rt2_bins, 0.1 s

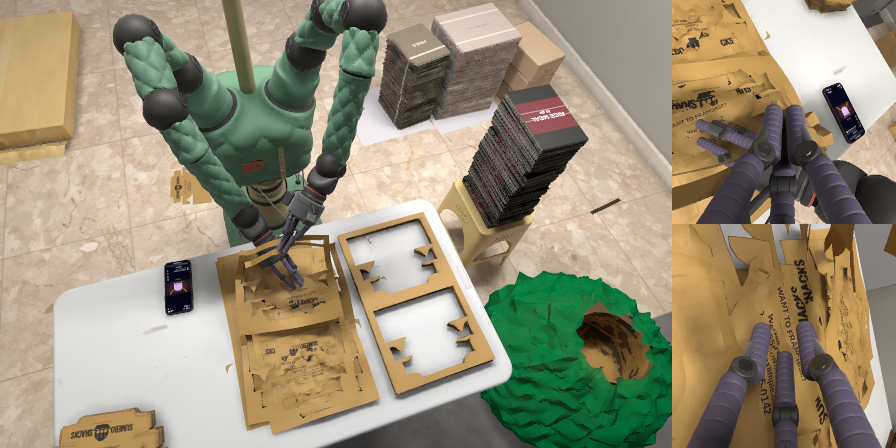R 603 -13 805, 76 39 -52, 46 23 86, 24. L 564 -33 973, 50 -68 -54, -12 -67 73, 5. Camera 1064 -86 1989, -45 18 -87, 30 95 4

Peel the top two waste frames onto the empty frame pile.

0 131 128 121 128 128 128 196 131 127 130 128 129 128 255
